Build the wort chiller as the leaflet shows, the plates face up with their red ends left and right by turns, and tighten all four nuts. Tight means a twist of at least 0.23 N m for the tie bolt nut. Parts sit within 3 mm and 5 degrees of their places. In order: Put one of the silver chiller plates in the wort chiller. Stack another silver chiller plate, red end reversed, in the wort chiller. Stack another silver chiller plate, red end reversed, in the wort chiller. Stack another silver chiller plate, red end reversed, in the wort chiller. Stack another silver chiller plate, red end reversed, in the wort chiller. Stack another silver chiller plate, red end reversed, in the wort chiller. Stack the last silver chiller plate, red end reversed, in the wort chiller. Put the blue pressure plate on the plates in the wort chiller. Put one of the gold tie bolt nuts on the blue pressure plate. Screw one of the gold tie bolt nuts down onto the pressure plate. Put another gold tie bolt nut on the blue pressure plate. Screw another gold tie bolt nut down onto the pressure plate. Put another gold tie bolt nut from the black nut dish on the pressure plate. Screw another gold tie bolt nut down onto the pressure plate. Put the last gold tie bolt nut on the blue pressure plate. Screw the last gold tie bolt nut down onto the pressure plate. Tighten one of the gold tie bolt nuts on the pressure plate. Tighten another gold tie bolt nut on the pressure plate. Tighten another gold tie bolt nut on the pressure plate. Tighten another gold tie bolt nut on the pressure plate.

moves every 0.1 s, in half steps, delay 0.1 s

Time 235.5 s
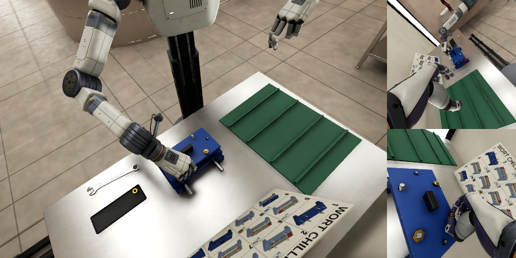C555 R472667320499600501593501462004t517533606i518560608m507544569r490540561l479540555e389618381 L560601400500600500578500563070t515495625i524411625m506411625r490460566l478460559e616564485

R498498499498608499500t501506497i501492496m500500497r500501497l500501498
R500498500498576499500t500505498i501493497m500500497l500501498
R501498498498536499500t500504498m500500497
R501498498i501494497m500501498r499501499l500501499
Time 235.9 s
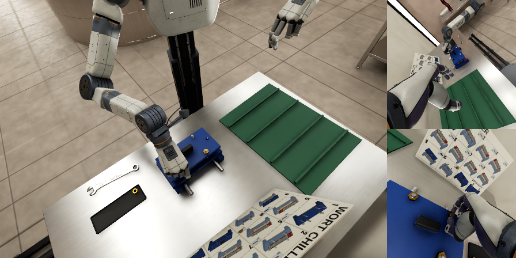C555 R472667320501600501548500412004t518533606i518560608m507544565r490541558l479540552e393629390 L560601400500600500578500563070t515495625i524411625m506411625r490460566l478460559e616564485

Rt501504498
Rt501503498i501495497m500501499r500501499l500501499
R501498498499498502500t500502499i500497499
R501498498500492500500t500501500i500499500m500499500r500499500l500499500
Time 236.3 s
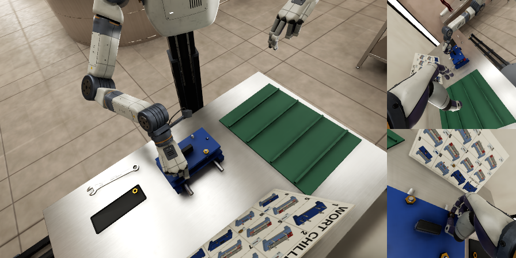C555 R472667320501600500544500410005t518532606i518560608m507545563r490541557l478541551e394630390 L560601400500600500578500563070t515495625i524411625m506411625r490460566l478460559e616564485

R503500499500474500500t500498500i500502500r500499501l500499501
R503502499500440500500t500496501i500504500
R503502499502410501500t499494500i499507499m500500502r500500502l501500501
R499500497500400500500t499495500m500500506r500500504l501498503
